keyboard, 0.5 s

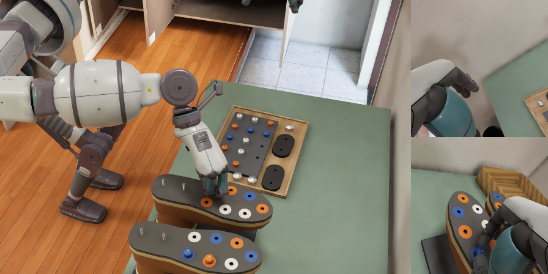R 10 885 762, 1 100 0, 42 0 -91, 3, tips 24 41 133, 28 73 135, 9 56 79. L 187 706 1304, 0 100 0, -97 0 26, 119, tips 22 14 152, 30 -130 154, 6 -130 154. Base. Camera 1052, 0 69 73, 100 0 0

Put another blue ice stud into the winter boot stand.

R> r1 z3 thumb -1 -8 2 index -1 8 3
